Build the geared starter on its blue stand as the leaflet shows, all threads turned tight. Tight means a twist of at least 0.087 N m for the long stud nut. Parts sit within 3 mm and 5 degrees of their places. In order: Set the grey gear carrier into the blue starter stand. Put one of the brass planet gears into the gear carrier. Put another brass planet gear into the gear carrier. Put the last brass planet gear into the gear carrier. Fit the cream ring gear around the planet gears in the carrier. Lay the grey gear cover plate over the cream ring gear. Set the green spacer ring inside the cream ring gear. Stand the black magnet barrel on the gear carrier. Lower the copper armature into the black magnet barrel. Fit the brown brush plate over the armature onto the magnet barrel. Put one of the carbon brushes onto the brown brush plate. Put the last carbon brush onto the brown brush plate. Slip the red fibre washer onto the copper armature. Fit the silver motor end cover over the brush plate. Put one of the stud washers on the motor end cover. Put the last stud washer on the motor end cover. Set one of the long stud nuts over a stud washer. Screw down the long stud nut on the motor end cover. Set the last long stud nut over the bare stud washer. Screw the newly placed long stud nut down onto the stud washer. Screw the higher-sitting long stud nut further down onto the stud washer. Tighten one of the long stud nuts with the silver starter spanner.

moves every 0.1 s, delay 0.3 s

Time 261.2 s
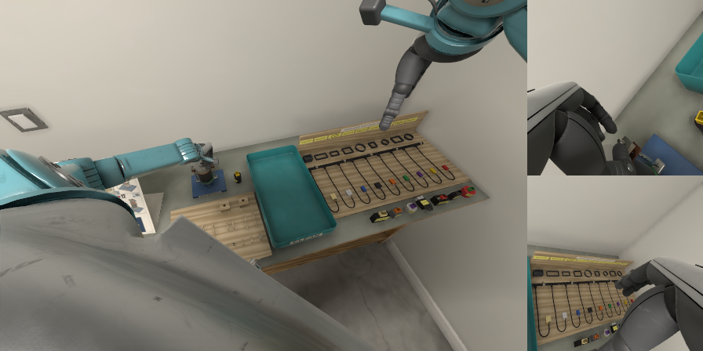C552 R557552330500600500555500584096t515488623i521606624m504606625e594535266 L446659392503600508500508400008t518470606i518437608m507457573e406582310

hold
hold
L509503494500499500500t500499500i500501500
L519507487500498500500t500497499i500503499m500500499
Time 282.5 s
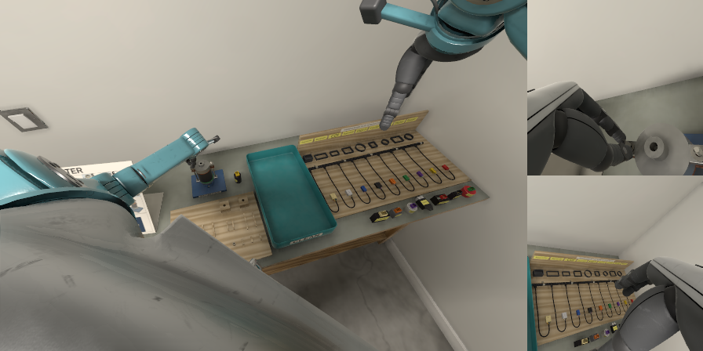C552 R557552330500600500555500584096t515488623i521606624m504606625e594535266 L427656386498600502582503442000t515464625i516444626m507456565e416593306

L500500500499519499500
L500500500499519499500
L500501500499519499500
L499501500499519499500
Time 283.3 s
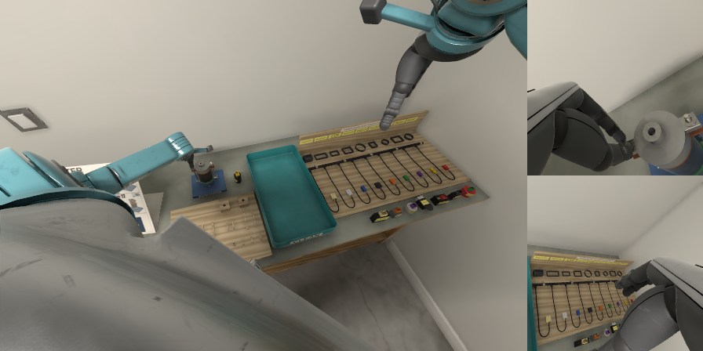C552 R557552330500600500555500584096t515488623i521606624m504606625e594535266 L427656386499600500548501413000t515464625i516443626m507456565e404586303

hold
hold
L500500499500500500500
hold
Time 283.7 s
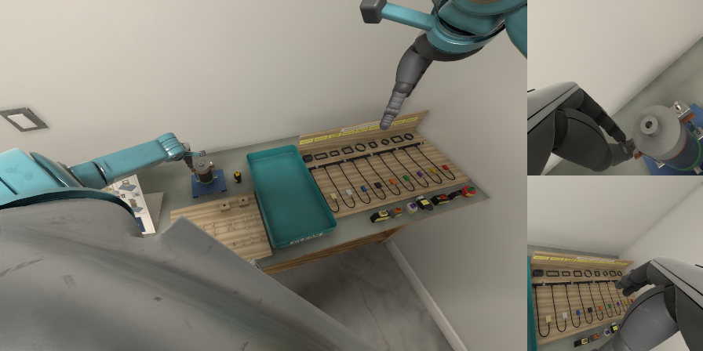C552 R557551330500600500555500584096t515488623i521606624m504606625e594535266 L427656386500600500528500404000t515464625i516443626m507456565e400580303

hold
Lt501496499i501504499
Lt500501500i500501500
Li500499500
Lt500502500i500499500
Lt500502500i500498500
Lt500503500i500498500
Li500498499
hold
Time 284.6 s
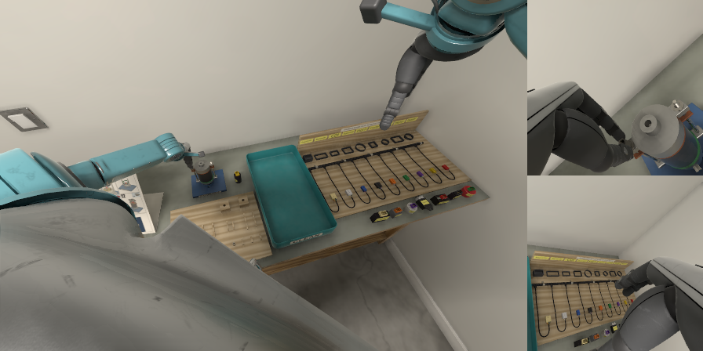C552 R557551330500600500555500584096t515488623i521606624m504606625e594535266 L427656385500600500527500404001t515465625i516441626m507456565e399580303

L500500501m500500502
Lm500502504
Lt500499500m500503504
Li500501500m500502504
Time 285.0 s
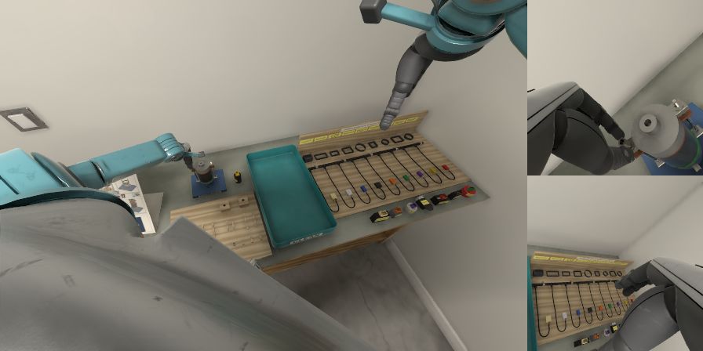C552 R557551330500600500555500584096t515488623i521606624m504606625e594535266 L427656385500600500527500404005t515468625i516439625m507456565e399580303

Lm500500502
Lm500500502
Lm499500502
L499500500
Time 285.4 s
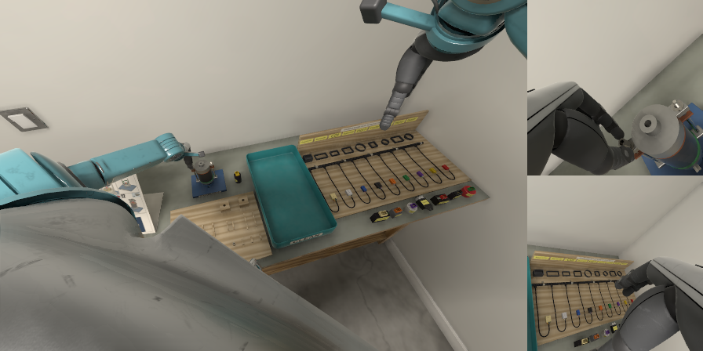C552 R557551330500600500555500584096t515488623i521606624m504606625e594535266 L427656386500600500527500404003t515467625i516439625m507458570e399580303

L496501499m500499502
L494502497500501500500
L495502491
L499501487m500499501
L502500492m499499501
L505500502
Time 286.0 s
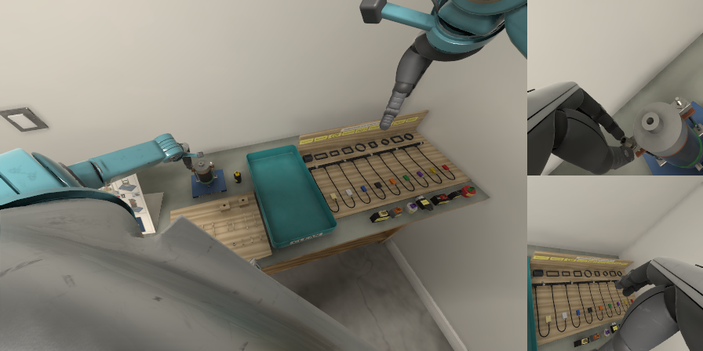C552 R557551330500600500555500584096t515488623i521606624m504606625e593535266 L426657385500600500526500403003t515467625i516439625m507458572e399580303

L507501506m500499501
L508500505i500502500
L510500503
L511500500i500504499
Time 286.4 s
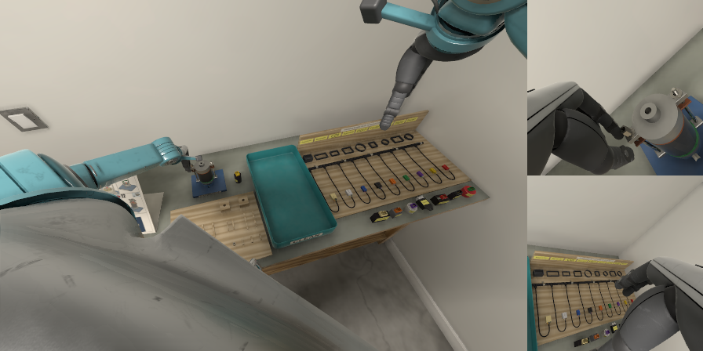C552 R557551330500600500555500584096t515488623i521606624m504606625e594535266 L426657383500600500526500403004t515467625i515438626m506457574e398579301

L510500497i501506499
L508500498i501507498
L502501511i501507498
L495501523i501506498
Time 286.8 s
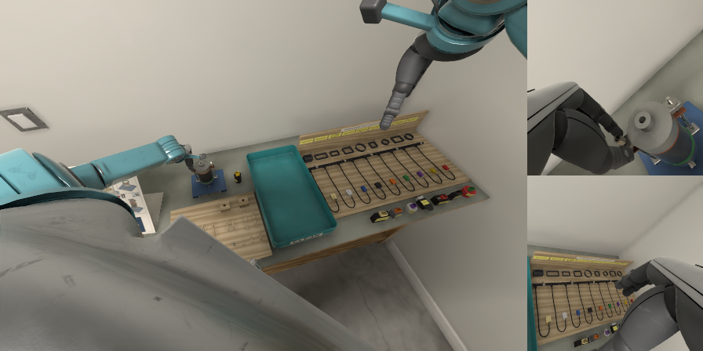C552 R557551330500600500555500584096t515488623i521606624m504606625e594535266 L429657384500600500526500403006t515467625i515435627m507456574e399581302

L493500517i500501500
L494500503i500498501
L493500495i499497501
L492500494
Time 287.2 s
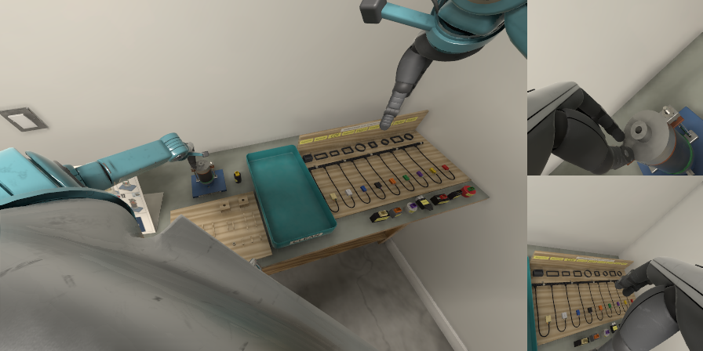C552 R557551330500600500555500584096t515488623i521606624m504606625e594535266 L430657388500600500526500403002t515467625i516442625m507456574e402582305

L491500496t496500499
L489501499t494501499i500499500
L488501502t492500499
L488500501t491497499
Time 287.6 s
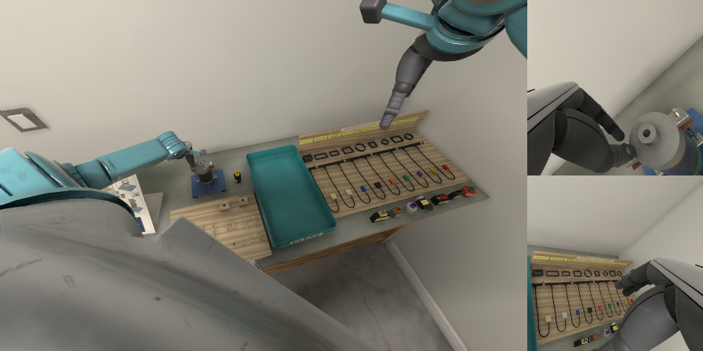C552 R557551330500600500555500584096t515488623i521606624m504606625e593535266 L428657388501600500526500403003t520466625i516440625m507456574e401581304

L495500489t492493498
L504500478t496494499
L508500483t502498500
L507499497t504500501
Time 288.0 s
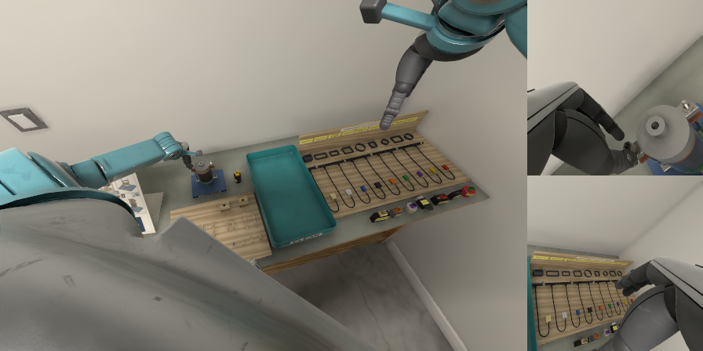C552 R557551330500600500555500584096t515488623i521606624m504606625e593535266 L424657388500600500526500403008t514471625i516440625m507456574e400580304

L507500505
L508501506
L510500504
L511500500
